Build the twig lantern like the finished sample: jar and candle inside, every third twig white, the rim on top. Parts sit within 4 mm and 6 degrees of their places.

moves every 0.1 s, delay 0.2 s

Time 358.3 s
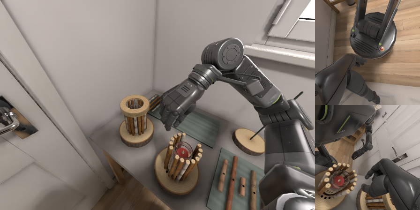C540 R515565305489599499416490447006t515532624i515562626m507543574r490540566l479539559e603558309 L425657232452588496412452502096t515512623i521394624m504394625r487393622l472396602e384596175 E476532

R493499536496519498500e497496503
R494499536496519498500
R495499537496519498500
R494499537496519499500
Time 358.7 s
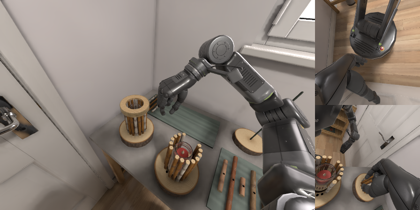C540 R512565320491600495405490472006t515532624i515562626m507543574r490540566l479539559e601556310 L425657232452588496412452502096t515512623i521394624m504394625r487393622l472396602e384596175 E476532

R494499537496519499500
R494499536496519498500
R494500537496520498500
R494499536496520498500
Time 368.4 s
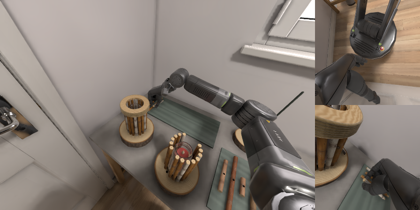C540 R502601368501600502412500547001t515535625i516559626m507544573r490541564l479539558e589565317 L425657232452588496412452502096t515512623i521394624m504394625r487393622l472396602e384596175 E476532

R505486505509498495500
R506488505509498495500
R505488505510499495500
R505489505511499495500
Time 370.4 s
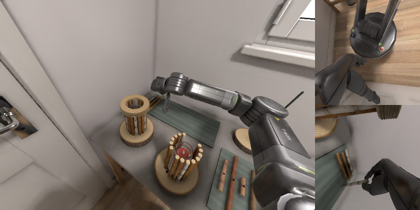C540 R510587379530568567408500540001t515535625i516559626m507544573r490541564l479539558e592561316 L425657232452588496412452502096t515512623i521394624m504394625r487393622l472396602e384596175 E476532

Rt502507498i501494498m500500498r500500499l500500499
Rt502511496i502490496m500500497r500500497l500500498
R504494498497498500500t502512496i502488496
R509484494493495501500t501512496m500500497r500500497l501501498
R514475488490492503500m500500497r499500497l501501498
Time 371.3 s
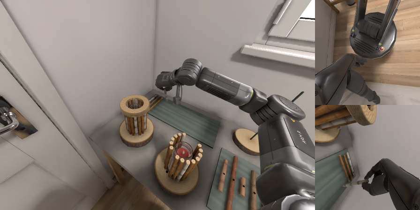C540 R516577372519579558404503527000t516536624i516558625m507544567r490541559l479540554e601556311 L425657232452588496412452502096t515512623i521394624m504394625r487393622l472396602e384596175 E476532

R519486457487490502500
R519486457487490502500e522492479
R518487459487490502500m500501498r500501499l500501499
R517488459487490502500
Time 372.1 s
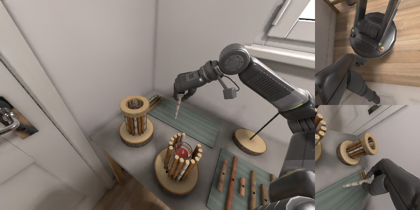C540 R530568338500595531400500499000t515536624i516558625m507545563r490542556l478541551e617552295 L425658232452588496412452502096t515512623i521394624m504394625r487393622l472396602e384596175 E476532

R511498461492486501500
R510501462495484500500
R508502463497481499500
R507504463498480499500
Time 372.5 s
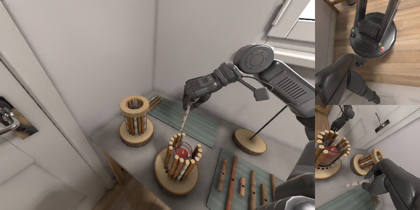C540 R534567324494598520401497483000t515536624i516558625m507545563r490542556l478541551e621552289 L425657232452588496412452502096t515512623i521394624m504394625r487393622l472396602e384596175 E476532

R506505463499479500500
R506505467499479500500
R505503472500479500500
R503502482500484500500
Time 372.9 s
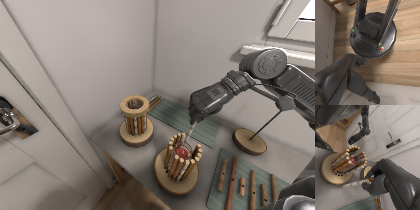C540 R537569308488598516412497453000t515536624i516558625m507545563r490542556l478541551e625552282 L425657232452588496412452502096t515512623i521394624m504394625r487393622l472396602e384596175 E476532

R501501492
R500500498499498499500
hold
hold
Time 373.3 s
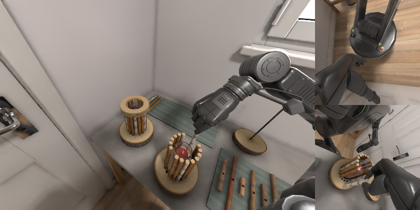C540 R538570303486598514419497441000t515536624i516558625m507545563r490542556l478541551e625552282 L425657232452588496412452502096t515512623i521394624m504394625r487393622l472396602e384596175 E476532

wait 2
R499500501
R498500502
hold
R499500500
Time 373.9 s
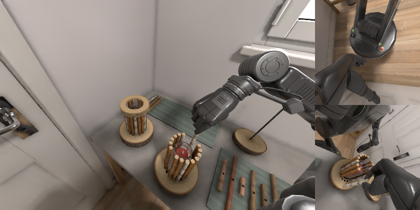C540 R538570303487598514419497441000t515536624i516558625m507545563r490542556l478541551e625552282 L425657232452588496412452502096t515512623i521394624m504394625r487393622l472396602e384596175 E476532

hold
hold
R501500494499500500500
R502501487
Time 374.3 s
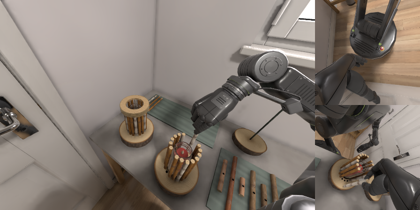C540 R538570303487598514419497441000t515536624i516558625m507545563r490542556l478541551e625552282 L425657232452588496412452502096t515512623i521394624m504394625r487393622l472396602e384596175 E476532

R501501484498500500500
R498501484
R493501488
R490501492
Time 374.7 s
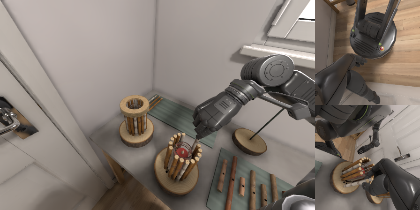C540 R538571298487598512419496441000t515536624i516558625m507545563r490542556l478541551e626552279 L425657232452588496412452502096t515512623i521394624m504394625r487393622l472396602e384596175 E476532

R492500497
hold
hold
hold
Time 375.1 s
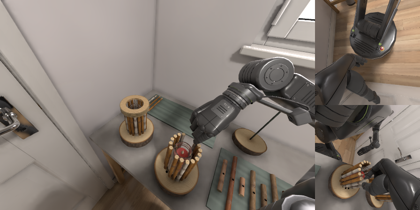C540 R536571295487598512419496441000t515536624i516558625m507545563r490542556l478541551e626552281 L425657232452588496412452502096t515512623i521394624m504394625r487393622l472396602e384596175 E476532

R499501500
R499502500
R499503500
R499502500
R499503500
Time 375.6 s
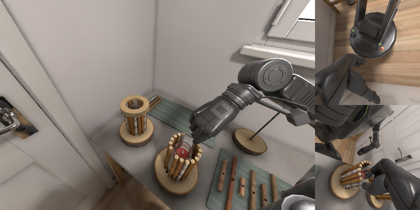C540 R535572295487598512419496441000t515536624i516558625m507545563r490542556l478541551e626552281 L425657232452588496412452502096t515512623i521394624m504394625r487393622l472396602e384596175 E476532

R500503500
R500502500
hold
hold
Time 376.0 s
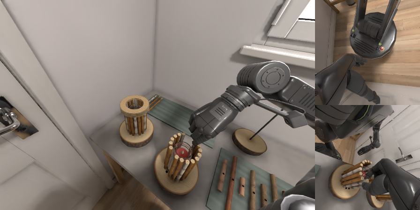C540 R535573295487598512419496441000t515536624i516558625m507545563r490542556l478541551e626552280 L425657232452588496412452502096t515512623i521394624m504394625r487393622l472396602e384596175 E476532

R499501500
R499503500
R500504500
Rt500509497i501491497
R500501500t500503499i500497499
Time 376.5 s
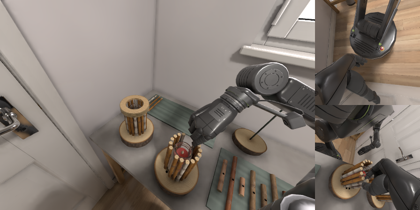C540 R535574295487598512419496441000t515536624i516558625m507545563r490542556l478541551e626552280 L425657232452588496412452502096t515512623i521394624m504394625r487393622l472396602e384596175 E476532

Rt500499500i500501500
Rt500499500
Rt501498500i500502500
Rt501498500i500502500
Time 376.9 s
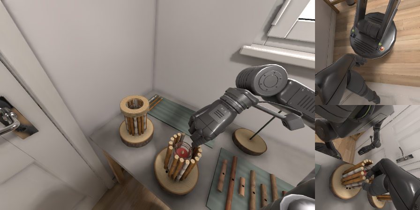C540 R535575295487598512419496441002t515535625i516559626m507545563r490542556l478541551e627552279 L425657232452588496412452502096t515512623i521394624m504394625r487393622l472396602e384596175 E476532

Rt500498500i499503500
Rt500498500i500501500m500500502r500499502l500499501
R499498500m500499505r500499504
R499490500m500497506l501498505
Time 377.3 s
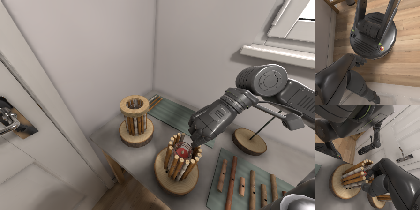C540 R536575295487598512419496441006t516532625i515562626m507545563r490542556l478541551e627552279 L425657232452588496412452502096t515512623i521394624m504394625r487393622l472396602e384596175 E476532

R499482502m499499507r500499506
R496479508498503500500m499500504l500499503
R492483517496507500500m500500503r500499505l500500502
R486491530494512499500m500500502r500500502l500500502
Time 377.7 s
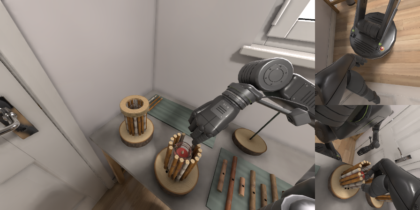C540 R535569296487598511418495442006t516532624i516562626m506543570r490541563l479539556e625552283 L425657232452588496412452502096t515512623i521394624m504394625r487393622l472396602e384596175 E476532

R481498542493515499500t499500500m500500502r500500502e484500529
R477503548492517499500m500500502l500500502
R477506550493518499500m500500502
R477511549492518499500m500501502l500500502
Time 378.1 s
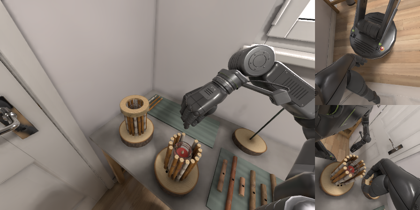C540 R528567310489599504409492459006t515532624i516562626m506543572r490540566l479539558e618552293 L425657232452588496412452502096t515512623i521394624m504394625r487393622l472396602e384596175 E476532

R478516548492518499500
R479520546493518499500
R480523545493518499500
R480525544493518499500e480505518
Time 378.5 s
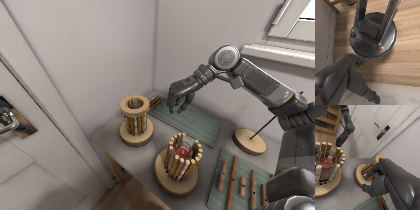C540 R520573329491599495402490484006t515532624i516562626m506544574r490540566l478539560e610554303 L425657232452588496412452502096t515512623i521394624m504394625r487393622l472396602e384596175 E476532

R481527544492518499500e480505517
R481526544493518499500e479505517
R481527544493518499500
R481525544493518499500
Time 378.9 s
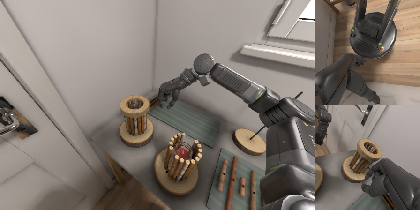C540 R512584346490598485401492509006t515532624i516562626m506544574r490540566l478539560e601556310 L425657232452588496412452502096t515512623i521394624m504394625r487393622l472396602e384596175 E476532

R481526544493518499500
R481526543493518499500
R481527543493518499500
R483528541493517499500e467507514
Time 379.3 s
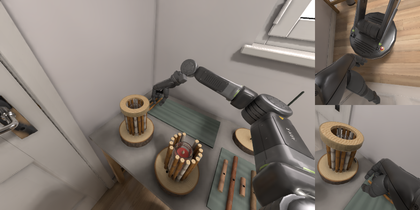C540 R504594363487597478406496534006t515532624i516562626m506544574r490540566l478539560e590559317 L425657232452588496412452502096t515512623i521394624m504394625r487393622l472396602e384596175 E476532

R485530536494516499500e470507511
R490529523497510500500e479509507
R495526511
R500516503
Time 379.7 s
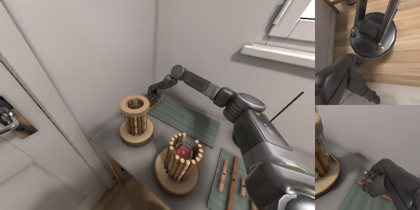C540 R498606377483594472415501552006t515532624i516562626m506544574r490540566l478539560e578563322 L425657232452588496412452502096t515512623i521394624m504394625r487393622l472396602e384596174 E476532

hold
hold
hold
hold
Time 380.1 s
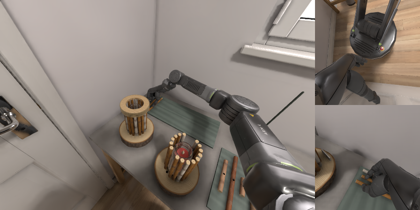C540 R497610378483595472415500552006t515532624i516562626m506544574r490540566l478539560e577565322 L425657232452588496412452502096t515512623i521394624m504394625r487393622l472396602e384596175 E476532

hold
hold
R501499498
hold
R501498499
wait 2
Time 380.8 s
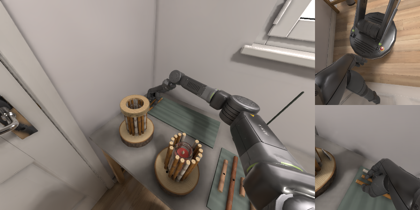C540 R498610378483595472415500552006t515532624i516562626m506544574r490540566l478539560e578565322 L425657232452588496412452502096t515512623i521394624m504394625r487393622l472396602e384596175 E476532

R500499499
R499503497
R498511494500501500500
R498515493
R499513495
R500507497500500500500
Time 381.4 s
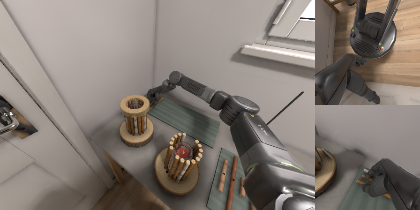C540 R497613377483595472415500553006t515532624i516562626m506544574r490540566l478539560e578567321 L425657232452588496412452502096t515512623i521394624m504394625r487393622l472396602e384596175 E476532

hold
hold
Rt500503500i500497500
Rt500505500i500495500
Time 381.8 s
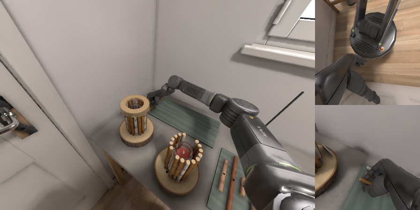C540 R497616376483595472415500553006t515532624i516562626m506544574r490540566l478539560e579567321 L425657232452588496412452502096t515512623i521394624m504394625r487393622l472396602e384596175 E476532

R501499499t500505500i500494500
Rt500505500i500494500
Rt501503499i501496499m500500499l501500499
Rt501504498i501496498m500500497r500500498l501500498
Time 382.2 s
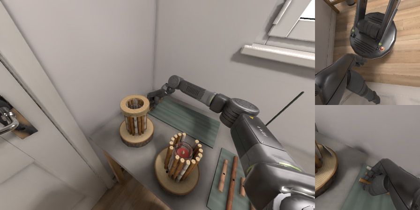C540 R497616376483595472415500553001t515535625i516558626m506544574r490540566l478539560e579567321 L425657232452588496412452502096t515512623i521394624m504394625r487393622l472396602e384596175 E476532

R500500499r500500497l501500497
R497499494m500500497
R493499488t500503499m500500497r499501498
R491499485l500501499
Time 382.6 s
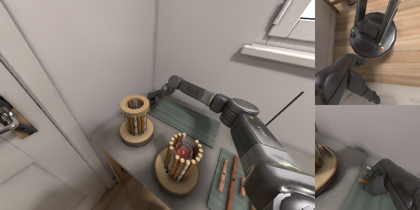C540 R497616375483595472415500553001t515535624i516558626m506544572r491540563l479539557e579568321 L425657232452588496412452502096t515512623i521394624m504394625r487393622l472396602e384596175 E476532

R491499486
R494499489
R497499493i500497499r500500499
Rt500501500i500499500r500500499
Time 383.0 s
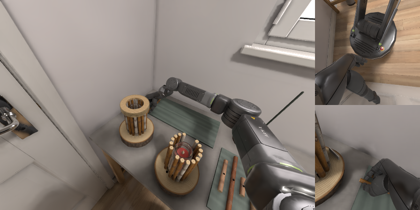C540 R493616370483595472415500553001t515535624i516558625m507544569r490541562l479540556e580568320 L425657232452588496412452502096t515512623i521394624m504394625r487393622l472396602e384596175 E476532

Rt500499500i500501500r500500501
Rt500498500i500501500r500500501
Rt500498500i500502500
Rt500497500i500503500
R500498499
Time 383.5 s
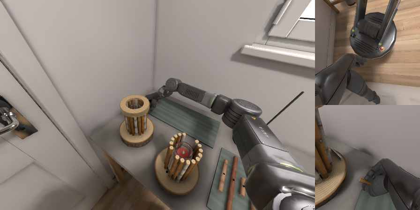C540 R493616370483595472415500553003t515533624i516559626m507544569r490541563l479540556e581568320 L425657232452588496412452502096t515512623i521394624m504394625r487393622l472396602e384596175 E476532

hold
hold
R497498495m500500502r500500501l500499501
R495498491i499501500r500500502l500499502
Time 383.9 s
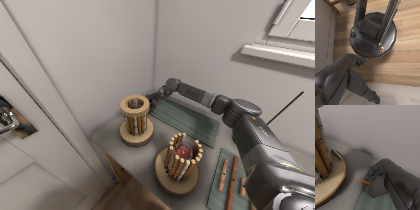C540 R493616369483595472415500553007t515531624i516562626m507544569r490541563l479540556e581568320 L425657232452588496412452502096t515512623i521394624m504394625r487393622l472396602e384596175 E476532

R496501492m500500502l500499502
R499503496m500500502r500500502l500500502e501498500
R500504498m500500502
hold
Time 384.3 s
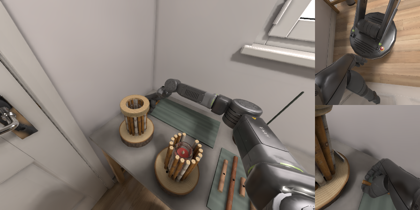C540 R491616367483595472415500553007t515531624i515562626m507544571r490541564l478539558e581568320 L425657232452588496412452502096t515512623i521394624m504394625r487393622l472396602e384596175 E476532

Rm500500502r500499501
hold
hold
R502499501
R503499503t500503500i500496500
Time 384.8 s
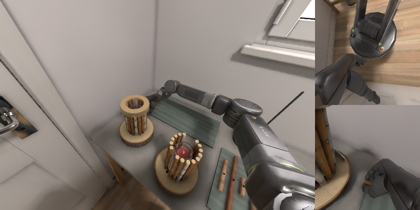C540 R491617367483595472415500553007t515531624i515563626m507544574r490540566l478539559e581567320 L425657232452588496412452502096t515512623i521394624m504394625r487393622l472396602e384596175 E476532

Rt501505500i501494500
Rt500505500i501494500
Rt500505500i501494500
Rt500501499i500497499
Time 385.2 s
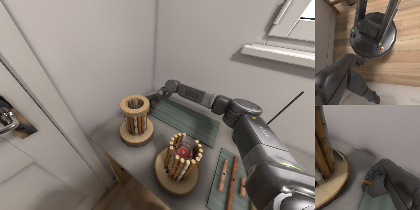C540 R492617368483595472415500553003t515534624i516559626m507544574r490540566l478539559e581567320 L425657232452588496412452502096t515512623i521394624m504394625r487393622l472396602e384596175 E476532

Rm500500499r500501499l501500499
Rm500500498r500501498
R501496499501499499500
R502493499502498499500
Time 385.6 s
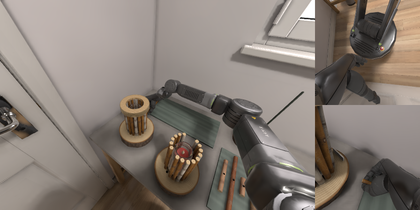C540 R492617368483595472415500553003t515533624i516557626m507544574r490540566l479539559e581567320 L425657232452588496412452502096t515512623i521394624m504394625r487393622l472396602e384596175 E476532

R504487499504497498500
R507484499505497497500
R508481500506496497500
R507481500506496497500
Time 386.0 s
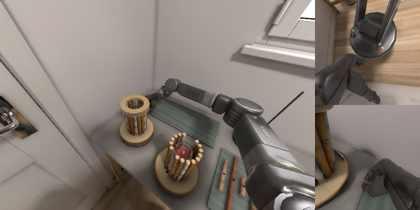C540 R493614368486596475414500551003t515533624i516557626m507544572r490541564l479539558e582565320 L425657232452588496412452502096t515512623i521394624m504394625r487393622l472396602e384596174 E476532

R507482501506496496500
R507482502507496496500
R507483503508496496500
R507483503508496496500
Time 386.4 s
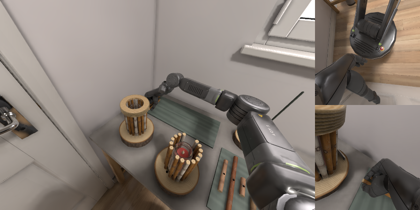C540 R496607369492598483411500546003t515533624i516557626m507544572r490541564l479539558e584561320 L425657232452588496412452502096t515512623i521394624m504394625r487393622l472396602e384596175 E476532

R507484503508497496500
R507485503509497496500
R507486503509497496500
R507486503509497496500
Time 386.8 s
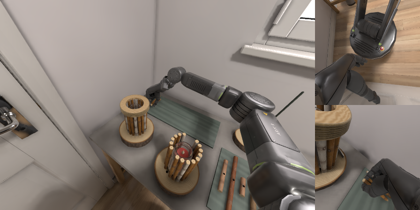C540 R499601371498600494409500542003t515533624i516557626m507544572r490541564l479539558e585558319 L425657232452588496412452502096t515512623i521394624m504394625r487393622l472396602e384596175 E476532

R507487504510497496500e505490498
R506488504511497496500
R506489504511497496500
R506490504511497495500
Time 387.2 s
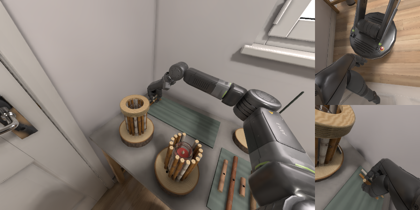C540 R502596373503600507407500538003t515533624i516557626m507544572r490541564l479539558e587555319 L425657232452588496412452502096t515512623i521394624m504394625r487393622l472396602e384596175 E476532

R506490504511497495500
R505491504512498496500
R505492504512498496500
R504492503513498496500
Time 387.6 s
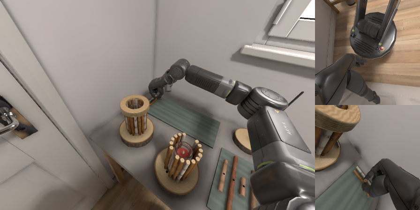C540 R504593376509597523406501534003t515533624i516557626m507544572r490541564l479539558e589553318 L425657232452588496412452502096t515512623i521394624m504394625r487393622l472396602e384596175 E476532

R504492503513498495500
R504493503514498495500
R504494503514498495500
R504495502514498496500
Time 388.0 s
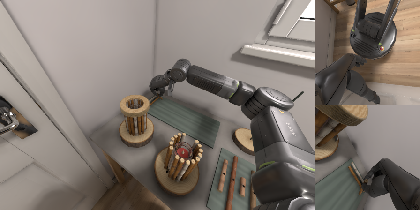C540 R506590378514591540405500532003t515533624i516557626m507544572r490541564l479539558e591552317 L425657232452588496412452502096t515512623i521394624m504394625r487393622l472396602e384596175 E476532

R504496502514498496500
R503497502515498495500
R502498502516499495500
R502497502515499496500
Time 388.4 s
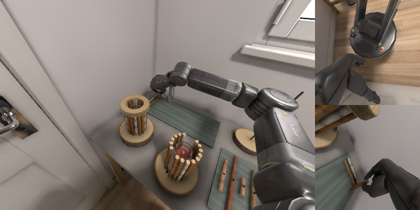C540 R508588380517582555404500529003t515533624i516557626m507544572r490541564l479539558e593553315 L425657232452588496412452502096t515512623i521394624m504394625r487393622l472396602e384596175 E476532

R502498501509499497500
hold
R500499499501500500500
R500499499
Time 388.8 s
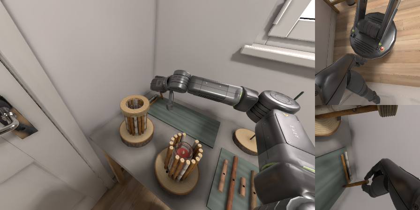C540 R509587382520569570404501528003t515533624i516557626m507544572r490541564l479539558e595554315 L425657232452588496412452502096t515512623i521394624m504394625r487393622l472396602e384596175 E476532

hold
hold
Rt502507499i501495499m500500499r500500499l500500499
R501498499499499500500t502511497i501491497m500500497r500500497l500500498
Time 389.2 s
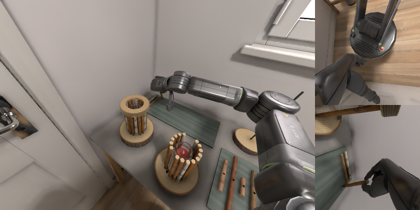C540 R509587382520568570404500528003t515533624i516557626m507544572r490541564l479539558e595554315 L425657232452588496412452502096t515512623i521394624m504394625r487393622l472396602e384596175 E476532

R505490496495496500500t502512497i502489496
R510480492491492500500t501512497i502488496m500500497r500500497l501500498e512485492
R513474486489489501500m500500497r500500497l501501498
R515475479488488501500i502489496m500500497l501501498
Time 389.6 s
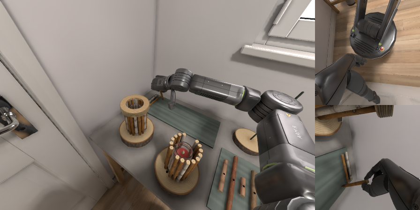C540 R510584380517572567403502522001t516535624i516557625m507544570r490541562l479539556e597552313 L425657232452588496412452502096t515512623i521394624m504394625r487393622l472396602e384596175 E476532

R515479470488488501500m500500497r500500497l500500498
R515482463488489501500m500500497l500500498
R515485459488489501500
R514486459487488500500m500500497r500501498l500501498
